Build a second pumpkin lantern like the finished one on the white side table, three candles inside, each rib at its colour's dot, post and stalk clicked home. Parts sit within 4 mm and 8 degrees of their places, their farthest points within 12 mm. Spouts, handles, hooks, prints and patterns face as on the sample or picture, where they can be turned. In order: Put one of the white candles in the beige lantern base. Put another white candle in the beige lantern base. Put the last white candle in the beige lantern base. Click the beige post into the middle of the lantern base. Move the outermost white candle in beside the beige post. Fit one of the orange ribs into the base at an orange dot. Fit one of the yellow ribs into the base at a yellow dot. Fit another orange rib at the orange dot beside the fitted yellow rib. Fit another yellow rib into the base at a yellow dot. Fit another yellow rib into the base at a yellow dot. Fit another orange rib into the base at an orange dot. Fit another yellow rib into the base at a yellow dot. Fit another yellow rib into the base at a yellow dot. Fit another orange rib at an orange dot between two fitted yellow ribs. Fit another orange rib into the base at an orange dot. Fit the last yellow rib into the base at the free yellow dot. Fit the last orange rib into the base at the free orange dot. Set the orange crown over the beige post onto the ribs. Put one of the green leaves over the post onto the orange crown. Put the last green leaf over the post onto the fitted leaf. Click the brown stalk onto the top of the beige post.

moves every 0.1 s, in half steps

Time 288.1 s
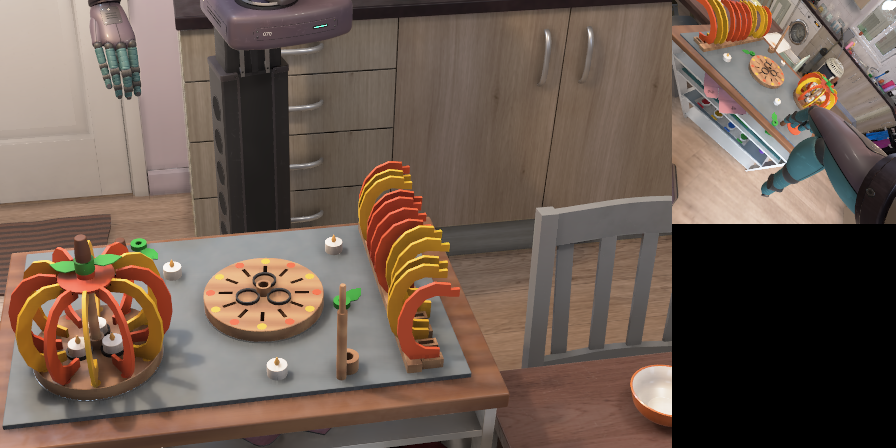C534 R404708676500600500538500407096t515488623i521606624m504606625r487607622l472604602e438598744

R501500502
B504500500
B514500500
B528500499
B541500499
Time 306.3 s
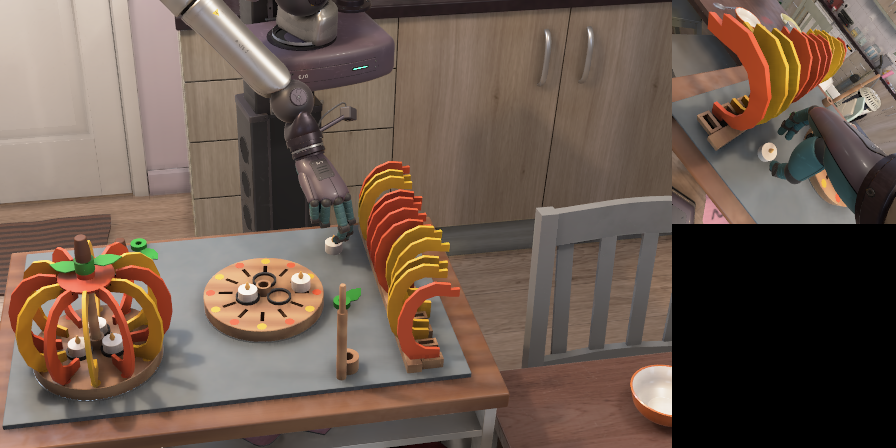C534 R500756624500600500553500415043t515518624i524576626m506576625r490540566l478539559e421646666

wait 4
R498500501
hold
hold
hold
R500512500e487526500
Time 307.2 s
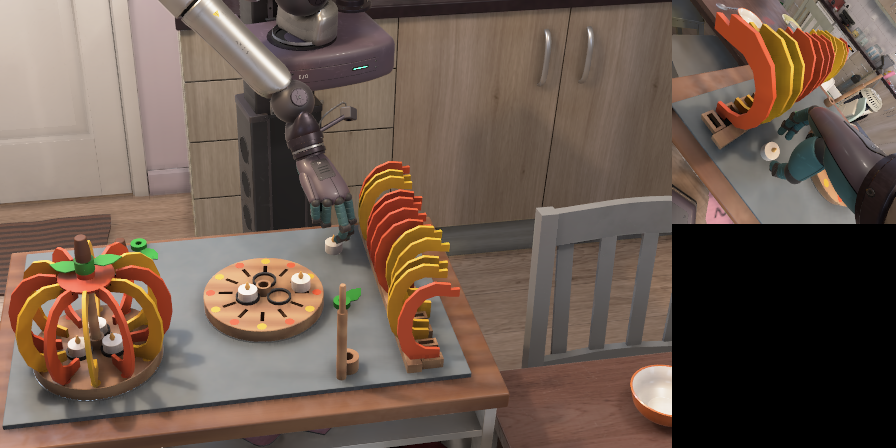C534 R500757624500600500553500415043t515518624i524576626m506576625r490540566l478539560e420646666

R500524500e476550501
R500530500
R500528500
R501524502
R501518502
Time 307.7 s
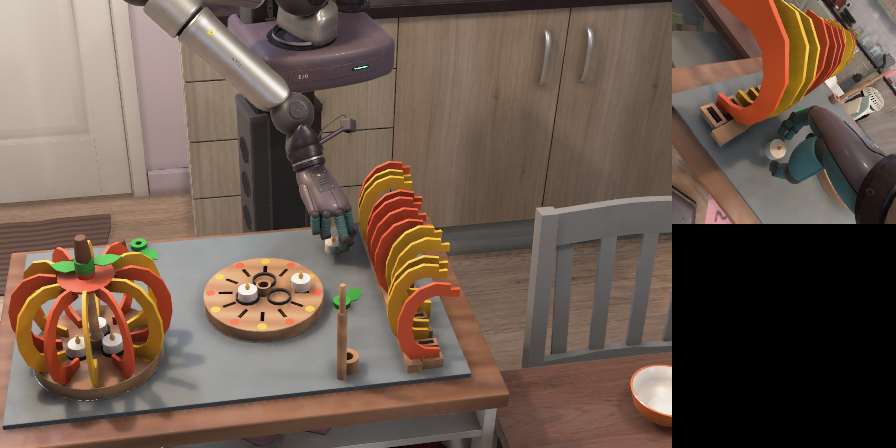C534 R500763624500600500553500415043t515518624i524576626m506576625r490540566l478539560e417656666

R500510503
hold
hold
hold
R501500502t500505500i500493499m500495500
R501502502e489514506
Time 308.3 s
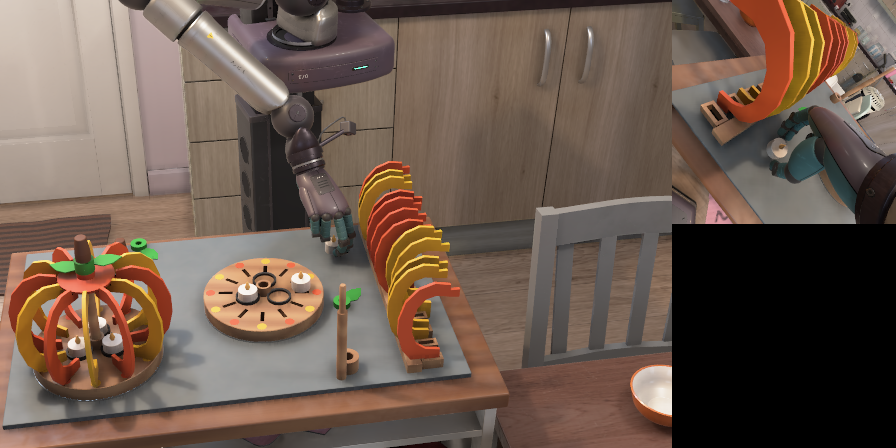C534 R500764624500600500553500415038t515520624i524573625m506573625r490540566l478539560e416657666

Rt500505500i499494500m500495500e489524508
Rt500504500i499496500m500495500
Rt500504500i500496500m500495500
R501494502t500504500i500495500m500495500
R501472502t500500499i501500500m500495500
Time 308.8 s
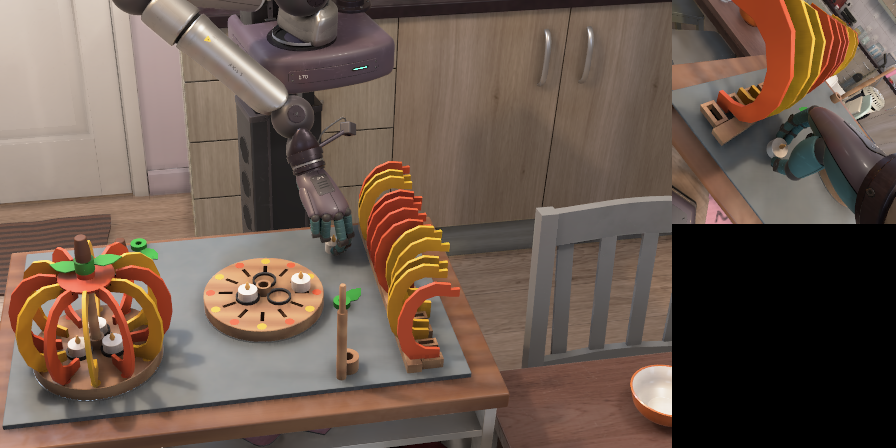C534 R500764624500600500553500415027t515524625i524567626m506566625r490540566l478539560e415660667

R497450500500498500500t500499500m500495500
R486436488500488500500t500501500i500498500m500499500
R473440475500478500500t501508499i499495499m500499499l501500499
R461454459500470500500t501514497i499493498m500497498r500500497l501500497
R453472448499464498500t501511498i499495499
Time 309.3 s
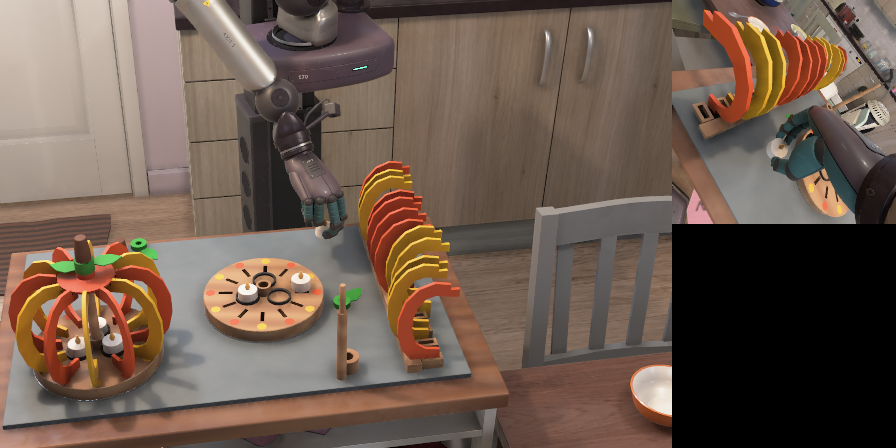C534 R495752619500600500564500423025t515525624i524566625m507564625r490540564l479540558e422639670

R448486441499460498500t501511498i499494499r500500497
R447494440499460498500t501511498r500500497l500500498
R448498441500460500500t501513497i499493498m499495498l500500498e571468459
R448504444500460500500t501514497i499492498m499494498r500500497l501500498e557492457
R445508447500458500500r500500497l501501498e553506450
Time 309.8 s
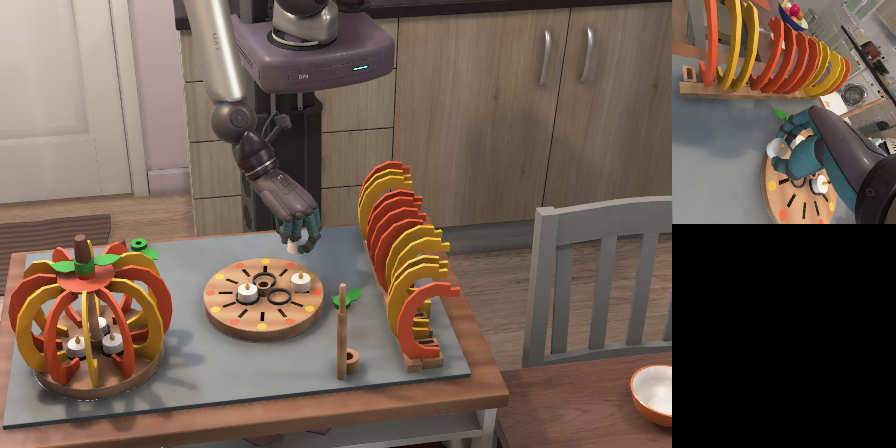C534 R483752605500600500585500447025t514525624i524566626m506564625r491540560l479540555e439627663

R446510445500458500500l500501498e552518446
R447510447500460500500r499501497l500500498e551526444
R453512451501462502500l500500498e546534445
R460510460501468502500e539534453
R470508470500476500500e525532466
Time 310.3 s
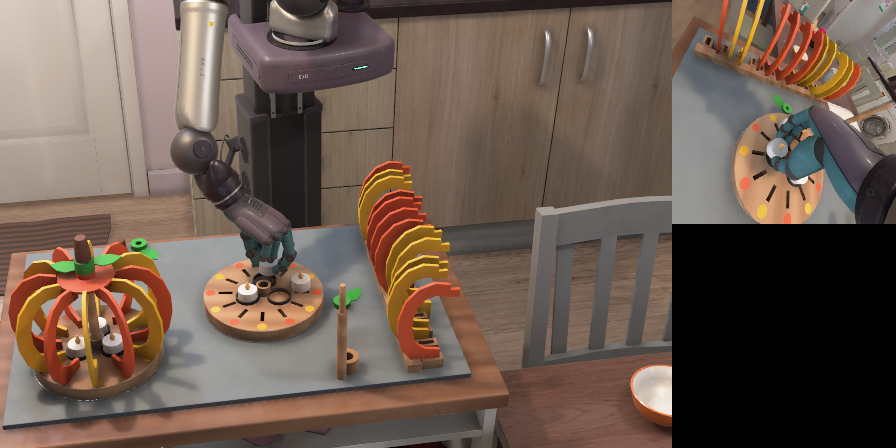C534 R472755593500600500597500474025t514526624i524566626m506564625r490541557l479540552e449632651

R482504483r500502499l500501499
hold
hold
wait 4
R502498503
hold
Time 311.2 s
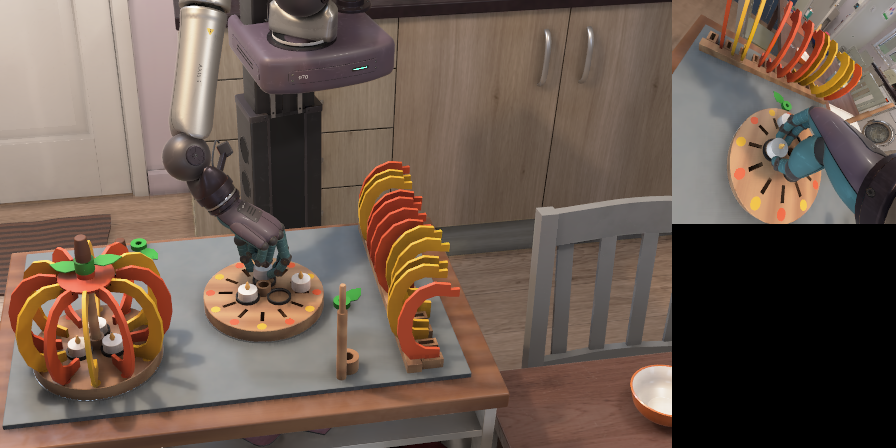C534 R471755592500600500597500477025t514526624i524566626m506564625r490542556l478541551e451635649

hold
R501498502500498500500
hold
hold
R503502500
R504506499
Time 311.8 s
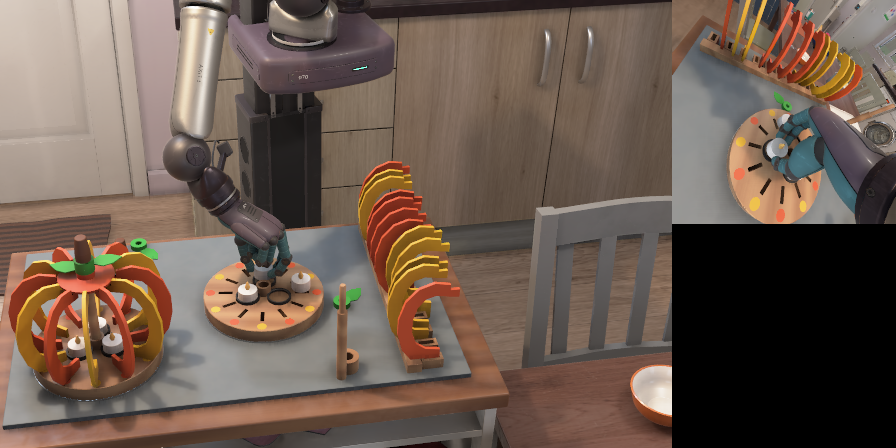C534 R471755592500600500598500478025t514526624i524566626m506564625r490542556l478541551e451635649

R504508499
R501510502
R500510503
R500510503
hold
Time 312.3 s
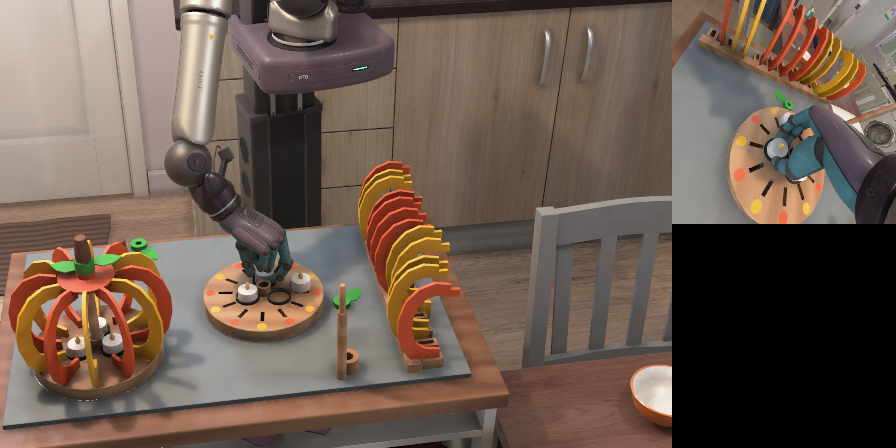C534 R471758591500600500598500478025t514526624i524566626m506564625r490542556l478541551e451637647

Ri498491497r500501500
hold
hold
R501498502t501507498i500496499m500498499
R501494502t500501500i501500500m500501500r500499500
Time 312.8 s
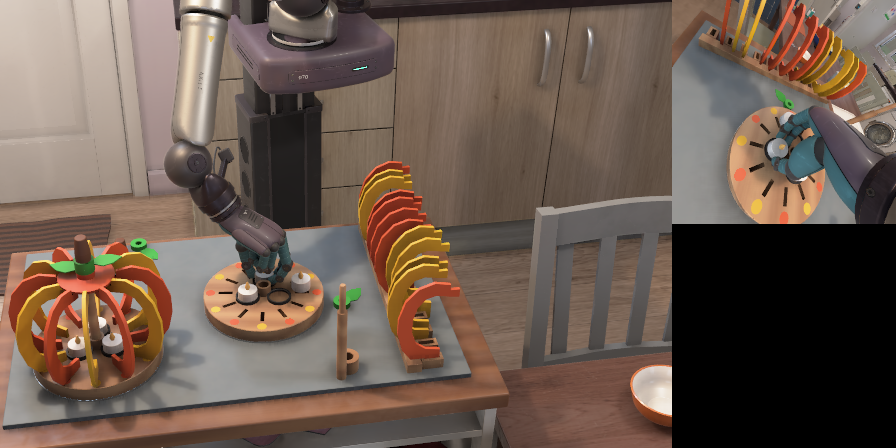C534 R471758591500600500598500478025t514525625i524566625m506564625r490543556l478541551e451637647

R503476498500502500500t500498500i500502500m500502500
R508454491500506500500t500496500i500504500m500504500
R521434472500514500500t500491500i500510500m500511500r500499502l500499501
R534424449500524500500t501493500i500509500l501497503e533462510
R545420431500530500500t501497500i500505500r500499506l500498505e540466507
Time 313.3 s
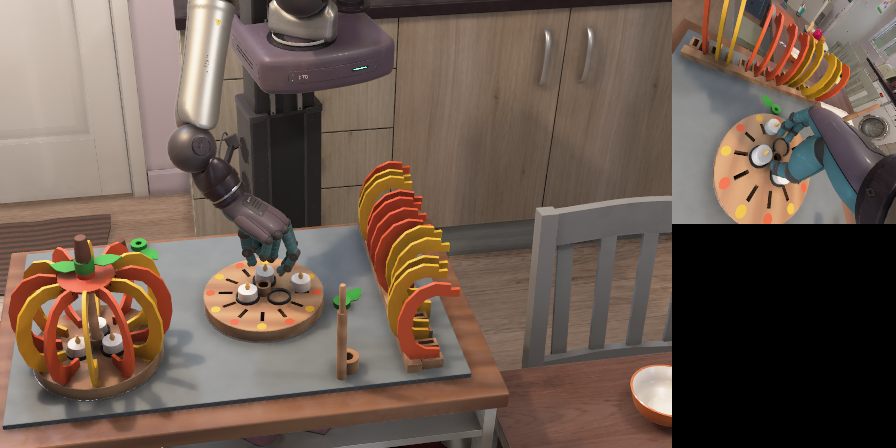C534 R474748586500600500596500471042t514517625i524575625m506574625r490541558l478540552e455631649

R552420420500534500500r500499504l500499503e550470503
R554422416500538500500l500500502e556474498
R558424414498538501500r500500502l501500502e560480497
R556428412498540501500e564486495
R558430411498540501500r500500502e568492491
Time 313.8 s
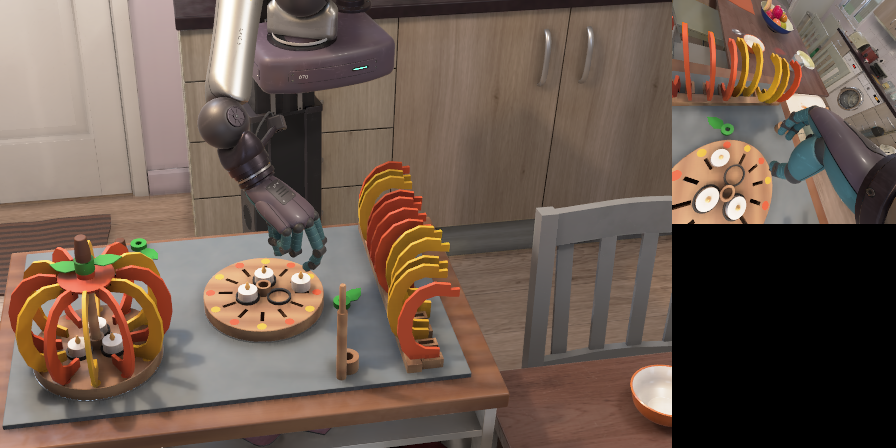C534 R487731567500600501583500445044t515518625i524576625m506576625r490541563l479539557e467626649

R560434410498540501500r500500502l500500502e570500487
R561438409500540500500
R560448410500542500500r500500502
R556460412497540500500l500500501
R547484429497532500500
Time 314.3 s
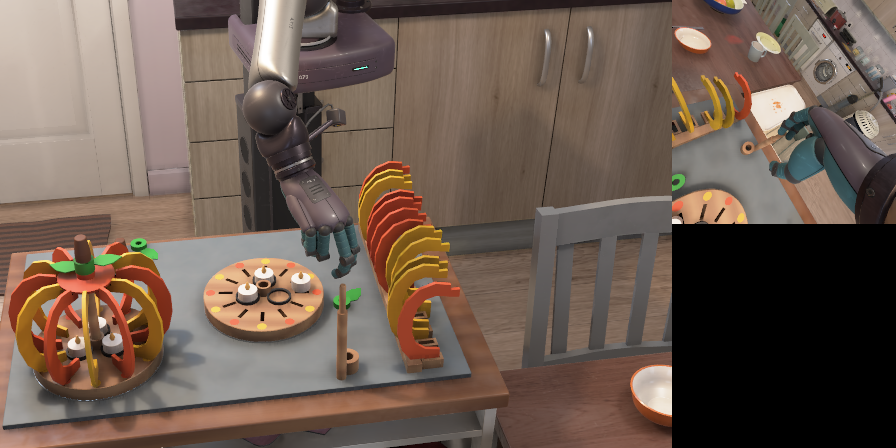C534 R500718546500600501562500421044t515518625i524576625m506576625r490541565l479539559e484628645

R534506452498522501500
R516512475500512500500
hold
hold
hold
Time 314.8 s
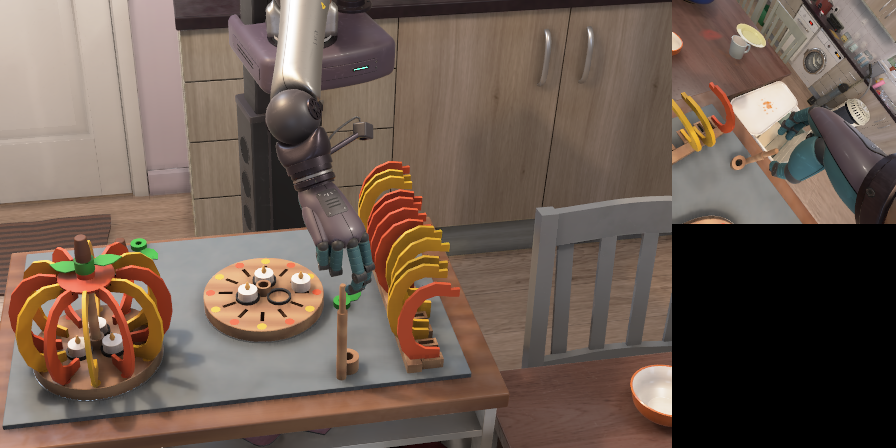C534 R504719539500600501553500416044t515518625i524576625m506576625r490541566l478539559e490633642

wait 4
R497498502
hold
hold
hold
R500524503t500505500i500495500m501495500
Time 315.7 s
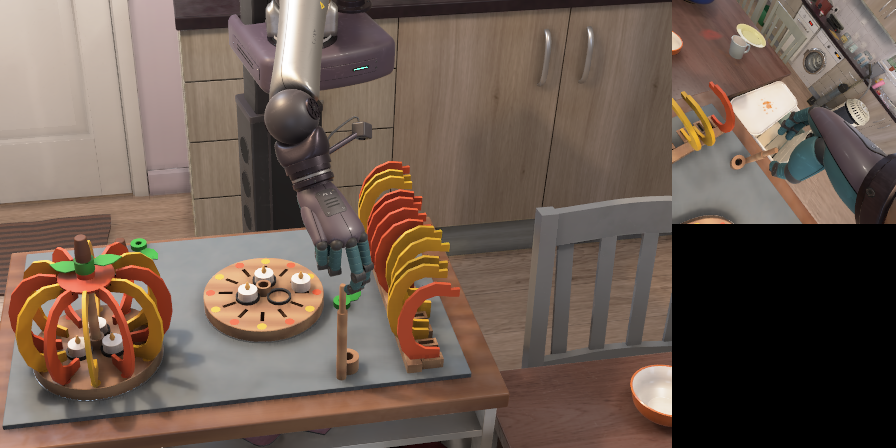C534 R504719539500600500554500416044t515518625i524576625m506576625r490541566l478539559e490633642

R500550503498502501500e492522486
R498568504t500505500i500495500m500495500
R497566502t500505500i500496500m500496500
R498560501i499498500m500498500
R500556503t500508498i499496499m500496499r500500498l500501498
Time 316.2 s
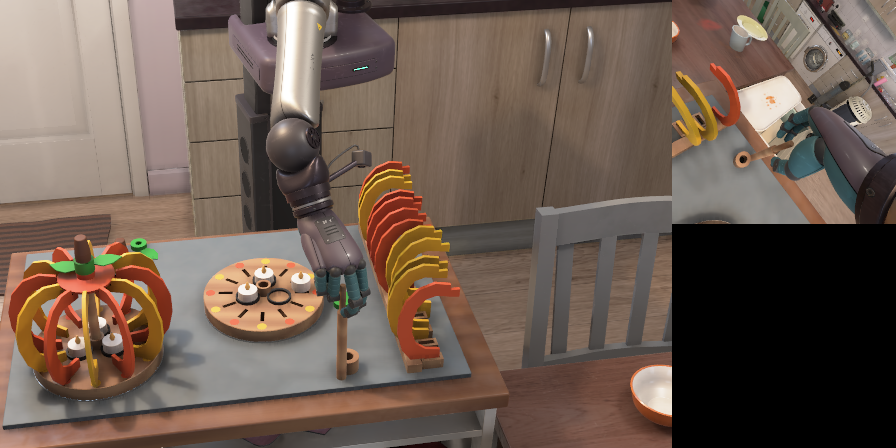C534 R504732539500600500553500415030t515525625i524569625m506569625r490541566l478539559e488639639

R500550503t500502500i500498500m500499500r499500500l501500500
R500544503t500506498i500496499m500497499r500500499l501500499
R500536503t500497501i500501501m500500501r500500502l500500501
R500528503i500501500r500500501l500500501
R498516501
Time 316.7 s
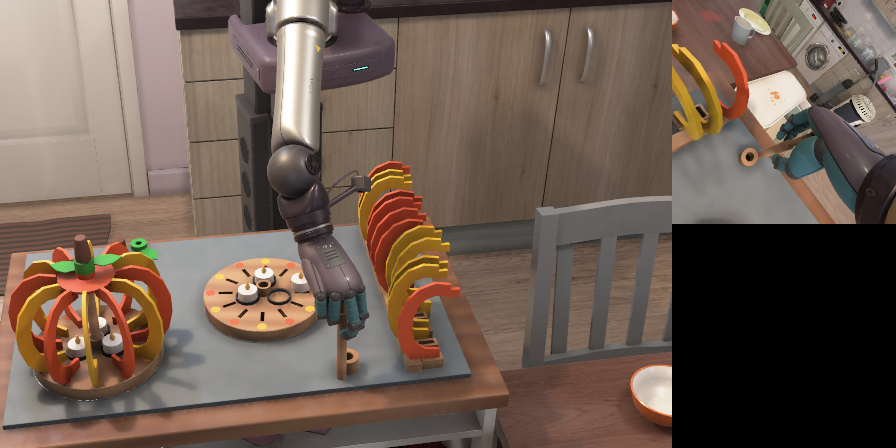C534 R504742539500600500553500415025t515527624i524567625m506567625r490540566l479539559e488644636

hold
hold
hold
R500500503t500506500i500496501m500494500
hold
R500502503t500506500i500495500m500494500
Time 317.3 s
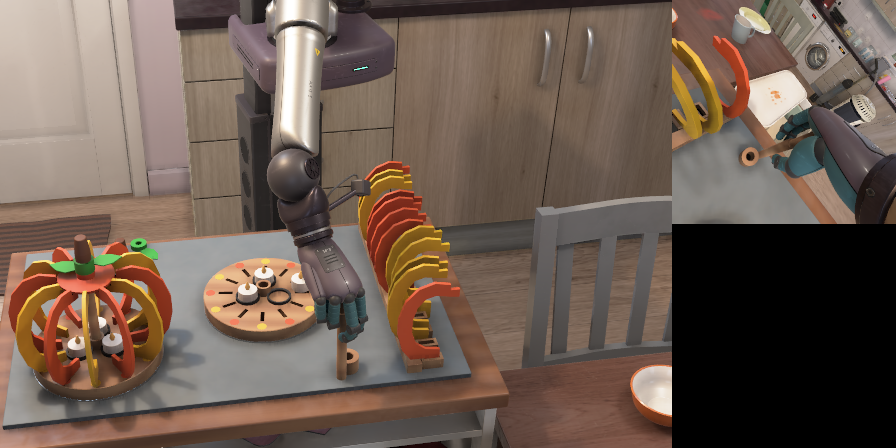C534 R504744539500600500553500415020t515530625i524565626m506563626r490540566l479539560e488645636

Rt500505500i500493500m500494500
Rt500505500i500493500m500494500
R500494503t500505500i500494500m500494500
R500480503t500500499i500493499m500499499
R500464503t500506498i499496498m500497498
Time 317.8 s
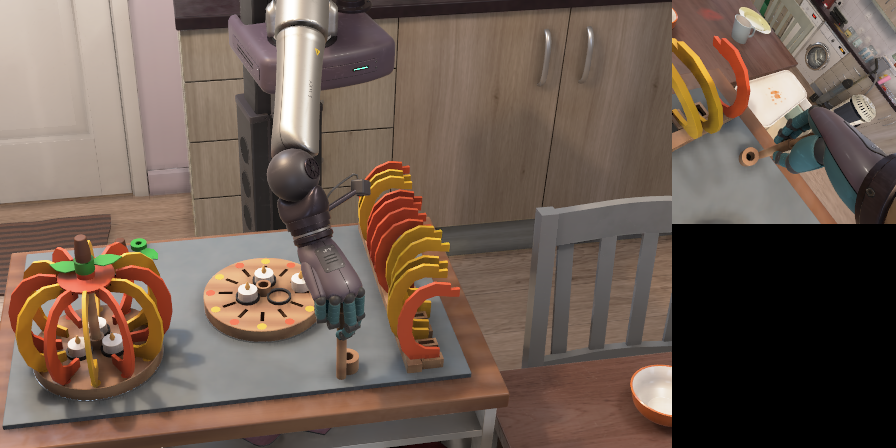C534 R504743539500600500553500415010t515533625i524557626m507557626r490540566l479539560e488644636

R501454502t501512496i499495498m499495497r500500498l500500498e499478508
R501454502t502516495i499496498m499494497r500500497l501500497
R500470503t501512496m500495498
Rt501511497m500495498r500500497l501501497
Rt501510497i498494498r500500497
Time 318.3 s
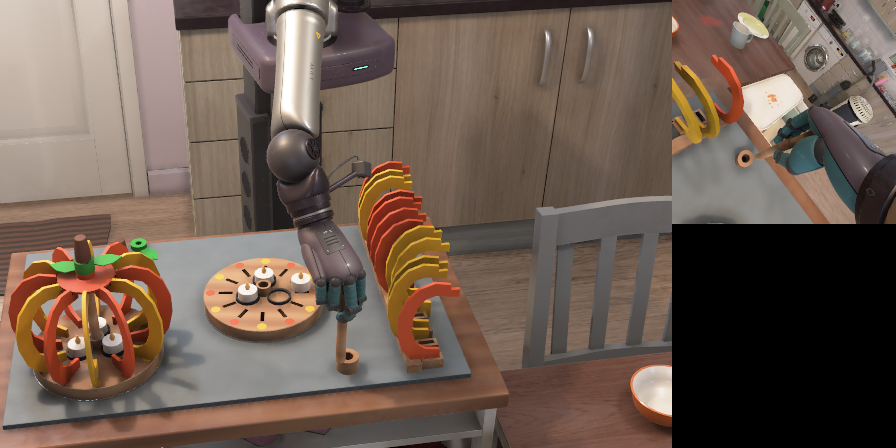C534 R504735539500600500553500415008t515535624i524557626m506557625r490540563l479539556e488640638

Rl500500498
Rt501511497r500500497l500500498
R498496504
R487490520r500501497l500501498
R472484539499502498500
